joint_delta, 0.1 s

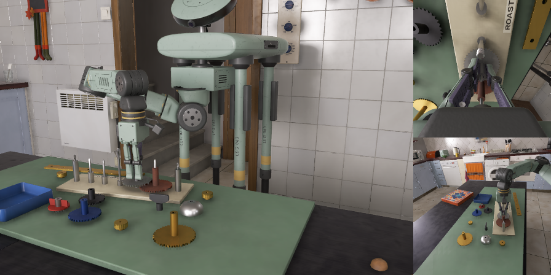R joints 49 110 -77 119 -67 91 -38, 610 103 70, 0 0 -100, -93 -36 0, 15. Torso joints 496. Base. Camera 1258 811 395, -79 -57 -24, -58 81 0

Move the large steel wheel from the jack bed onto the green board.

R501507513493512509497485 B500500500
